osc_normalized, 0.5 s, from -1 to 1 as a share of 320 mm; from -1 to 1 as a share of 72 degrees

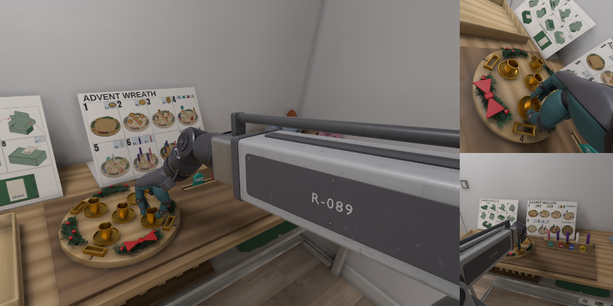R 641 126 69, 0 0 -100, 83 56 0, 22, tips 15 29 121, 24 67 123, 7 67 123, -8 29 69, -16 31 59. Base. Camera 126 279 493, 73 -53 -43, -54 -84 10

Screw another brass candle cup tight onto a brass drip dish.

[0.000, 0.007, -0.001, 0.005, 0.007, -0.688, 0.83, 0.000, 0.000, 0.000, 0.000, 0.000, 0.000, 0.000, 0.000, 0.000, 0.000, -0.001, -0.007, -0.002, 0.000, -0.004, 0.000, 0.000, 0.000]
